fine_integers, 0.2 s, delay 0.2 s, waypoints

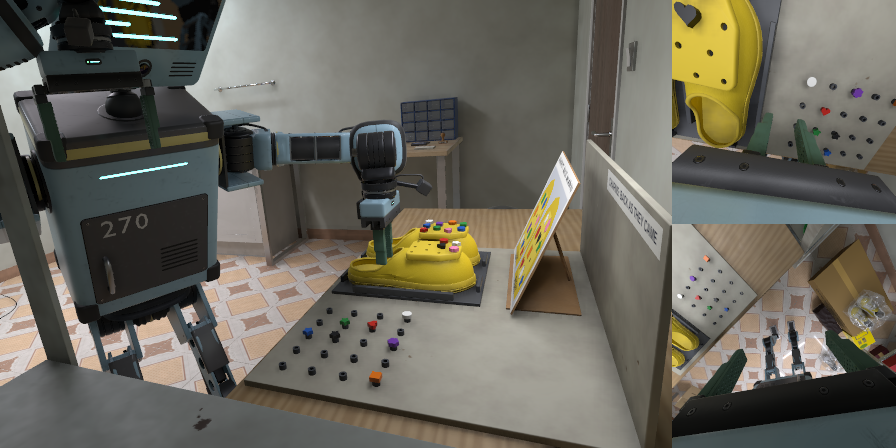R 419 -107 407, 0 0 -100, 0 -100 0, 110. L 489 328 130, 1 0 -100, 48 -88 1, 32. Base. Camera 1091 -239 440, -77 58 -28, 62 78 -10
41862,-10671,40742,31410,-1,42,11000,48875,32821,13017,30371,7791,117,3160,0,0,0

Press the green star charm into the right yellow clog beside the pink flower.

41862,-10661,40818,31416,-2,13,11000,48430,23895,8974,30295,7797,20,3160,-15,1,1
